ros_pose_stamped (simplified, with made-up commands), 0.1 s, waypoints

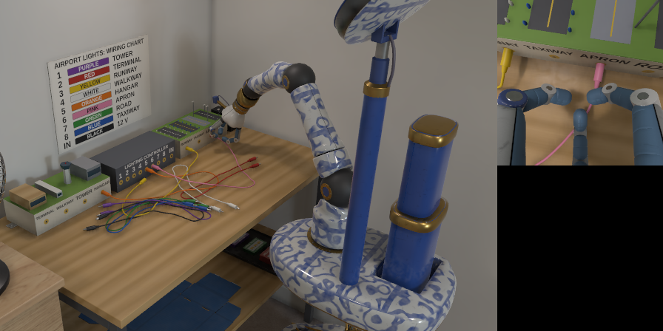R 658 -233 48, 50 9 -86, -29 -92 -27, 21, tips 0 -20 133, 17 8 133, -14 9 132. Base. Camera -513 1339 960, 49 -74 -46, -82 -57 4
pose: {position: {x: 0.6582, y: -0.2327, z: 0.0484}, orientation: {x: -0.948, y: 0.176, z: -0.249, w: 0.094}}
gripper: {position: 0.0210}
thumb: {thumb_x: 0.0000, thumb_y: -0.0202, thumb_z: 0.1331}
index: {index_x: 0.0168, index_y: 0.0081, index_z: 0.1333}
middle: {middle_x: -0.0142, middle_y: 0.0086, middle_z: 0.1318}
base: {forward: 0.0000, left: 0.0000, turn_left: 0.000}

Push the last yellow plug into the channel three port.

pose: {position: {x: 0.6484, y: -0.1219, z: 0.0644}, orientation: {x: -0.939, y: 0.194, z: -0.269, w: 0.097}}
gripper: {position: 0.0199}
thumb: {thumb_x: 0.0000, thumb_y: -0.0173, thumb_z: 0.1328}
index: {index_x: 0.0162, index_y: 0.0083, index_z: 0.1332}
middle: {middle_x: -0.0152, middle_y: 0.0086, middle_z: 0.1328}
base: {forward: 0.0001, left: -0.0001, turn_left: 0.000}
